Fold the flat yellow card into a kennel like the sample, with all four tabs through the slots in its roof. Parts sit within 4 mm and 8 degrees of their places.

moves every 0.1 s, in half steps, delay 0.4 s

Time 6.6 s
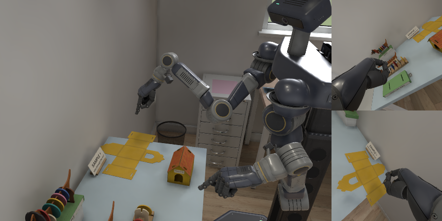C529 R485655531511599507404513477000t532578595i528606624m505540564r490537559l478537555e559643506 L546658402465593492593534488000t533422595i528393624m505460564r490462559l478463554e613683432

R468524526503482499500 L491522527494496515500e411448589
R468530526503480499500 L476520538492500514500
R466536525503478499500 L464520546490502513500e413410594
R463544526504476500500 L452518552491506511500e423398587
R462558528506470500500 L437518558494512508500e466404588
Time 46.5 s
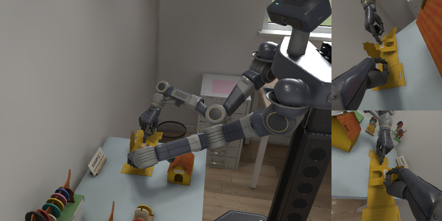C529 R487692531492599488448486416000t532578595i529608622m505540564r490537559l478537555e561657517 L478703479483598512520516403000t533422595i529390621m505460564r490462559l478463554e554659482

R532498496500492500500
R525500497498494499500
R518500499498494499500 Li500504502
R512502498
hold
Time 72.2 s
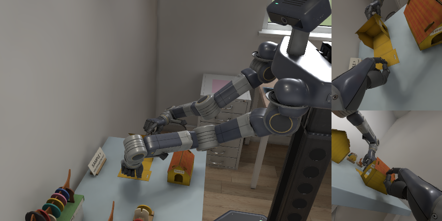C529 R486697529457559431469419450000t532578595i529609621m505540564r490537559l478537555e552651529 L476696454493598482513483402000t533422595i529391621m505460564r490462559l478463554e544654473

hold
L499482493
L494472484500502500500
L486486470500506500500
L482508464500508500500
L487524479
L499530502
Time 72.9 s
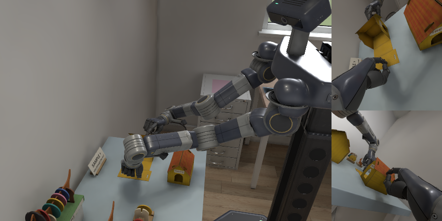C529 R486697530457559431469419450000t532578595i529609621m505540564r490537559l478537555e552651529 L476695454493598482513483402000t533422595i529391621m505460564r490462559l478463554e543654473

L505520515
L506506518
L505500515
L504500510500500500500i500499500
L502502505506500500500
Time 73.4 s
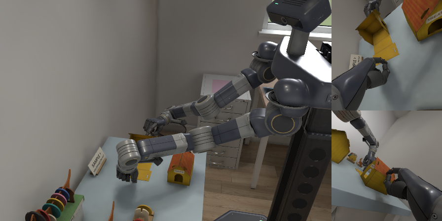C529 R486697529457559431469419450000t532578595i529609621m505540564r490537559l478537555e552651529 L472697448493598482509483402000t533422595i529391621m505460564r490462559l478463554e540653468

L503502499514500502500e490492494
L502498494523500503500
Ri500499501 L502492494527500503500
L503490497529500503500
Ri500500501 L504492502531500504500i500498499
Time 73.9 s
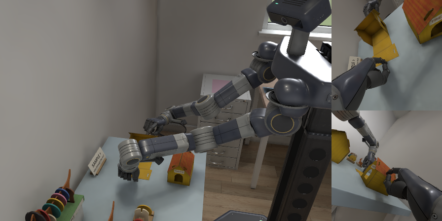C529 R486697530457559431469419450000t532578595i529610621m505540564r490537559l478537555e552651529 L473699452493598484510485402000t533422595i529391622m505460564r490462559l478463554e541654469

L501502509532500502500
L496514516532502500500
Ri501501499 L488522523532502496500
L481522529527504492500i501495498
L479514535516504492500i501494498
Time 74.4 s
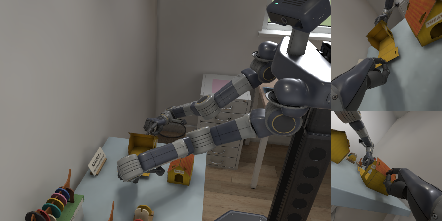C529 R486697530457559431469419450000t532578595i529610622m505540564r490537559l478537555e552651529 L473698452490599509510510401000t533422595i529392622m505460564r490462559l478463554e538652465

Ri500496501 L483504536507502494500
Ri500495502 L494492534503500497500
L505476530504500500500i500501500
Ri500497501 L511466531506500500500
Ri500497501 L516462530i500501500e505492539
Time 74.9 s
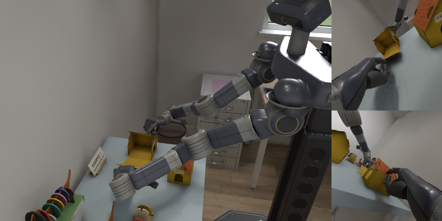C529 R486697530457558431469419451000t532578595i529613620m505540564r490537559l478537555e552651529 L469702459495594534509535407000t533422595i529389621m505460564r490462559l478463554e533649455

L519464532502500501500i500501500e509492545
L523468533
L527474535
L528478536i501500500
L528480538i501500501
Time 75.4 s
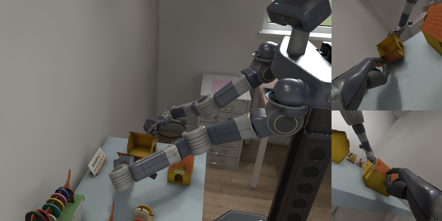C529 R486697530457559431469419450000t532578595i529610621m505540564r490537559l478537555e552651529 L470696468496592538509539408000t533422595i529390621m505460564r490462559l478463554e534648461

L522484535
L514492523i500499500
hold
Li500498499
Ri499499501 Li500499499
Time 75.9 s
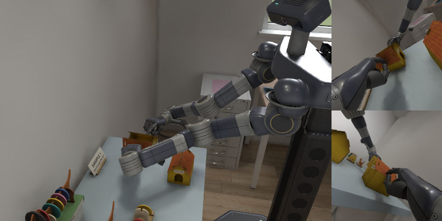C529 R486697530457559431469419450000t532578595i529609621m505540564r490537559l478537555e552651529 L476689478496592539509539408000t533422595i529391621m505460564r490462559l478463554e539648474

hold
hold
Ri500499500
Ri501500500 L498498510500504500500
Ri501500500 L489498526502512501500
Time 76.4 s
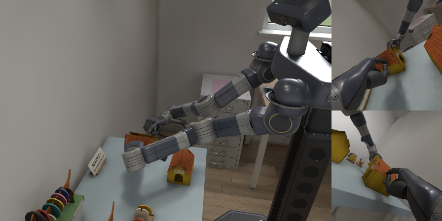C529 R486697530457559431469419450000t532578595i529609621m505540564r490537559l478537555e552651529 L478688481496592539509539408000t533422595i529390621m505460564r490462559l478463554e541649476

Ri500499500 L489498532506512500500i500500501
Ri499500500 L497502523508506501500
L504504512508500501500
L504506510509500499500i500499499
Ri500499500 L505506509508500501500
L504504506504500502500
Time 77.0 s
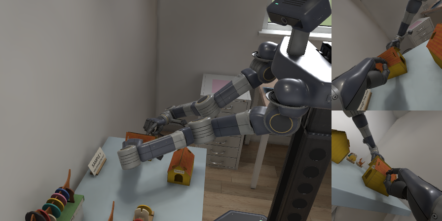C529 R486697530457559431469419450000t532578595i529610622m505540564r490537559l478537555e552651529 L476688485499591541503541409000t533422595i529390621m505460564r490462559l478463554e539647475

Ri501500500 L504502506
hold
R503500499
hold
Ri502500500
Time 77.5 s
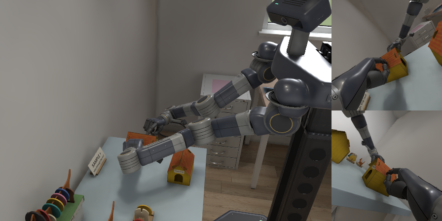C529 R486697530457559431469419450000t532578595i528609621m505540564r490537559l478537555e552651529 L476690488499588547502547412000t533422595i529390621m505460564r490462559l478463554e540648475

R503492503 L502494496
R504480510 L500482489
R510464522506500496500 L501462472e484480496
R521448533514500493500i499500500e487470484 L507446453
R524448532515500491500 L503448445499498502500e472450495
R518464520512500492500 L504464460498498499500i500501500e460406507
R512478514509500495500 L509476484501502498500e466410508
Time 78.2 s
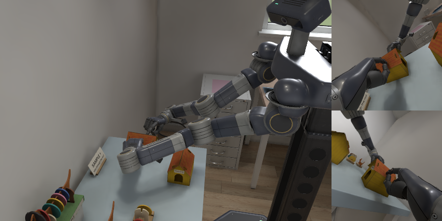C529 R486695531457559431469419450000t532578595i530610622m505540564r490537559l478537555e552650529 L476688487499588547502547412000t533422595i529390621m505460564r490462559l478463554e539648474

R511484511506500496500 L509480493e481450499
R511482511503500497500 L504480484e486464492
R509480510506498496500e499500502 L503480482e485458489
R509482510506498496500e504508502 L505480483e485456489
R511482520508502497500e522542505 L505482483e488460488
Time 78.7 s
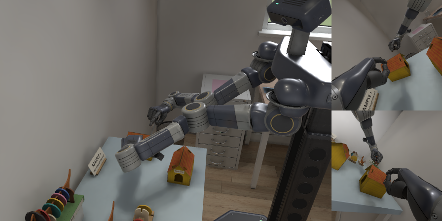C529 R491685538461569439463427442000t532578595i529610622m505540564r490537559l478537555e550644525 L477677477498588547502547412000t533422595i529391621m505460564r490462559l478463554e532631475

R513472521509502495500e545576512 L504482484e488466486
R517466516509500493500e544570520 L506482485e490468487
R517466516509498493500e532552526 L506482485e493470486
R516466518509500493500e525542534 L505486489e494480489
R515468517509500495500e524536536
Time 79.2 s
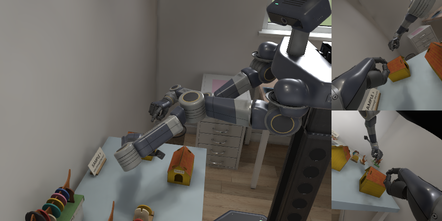C529 R493681542464574443461432438000t532578595i529610622m505540564r490537559l478537555e552648524 L478672473499588547502547412000t533422595i529391621m505460564r490462559l478463554e528620473

R510478513506500496500e514522528
R507492505503500499500
hold
hold
hold
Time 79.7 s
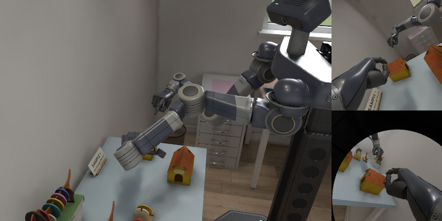C529 R497673546469581450457441432000t532578595i529610622m505540564r490537559l478537555e561662531 L478669469499588547502547412000t533422595i529391621m505460564r490462559l478463554e527613471

hold
hold
hold
hold
hold
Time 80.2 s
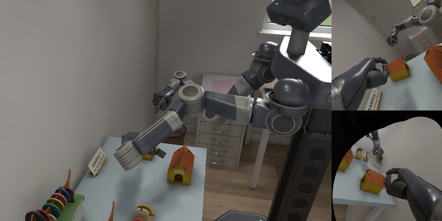C529 R497671547470582451456443431000t532578595i529610622m505540564r490537559l478537555e562663532 L478669469499588547502547412000t533422595i529391621m505460564r490462559l478463554e527614471

hold
hold
hold
hold
hold
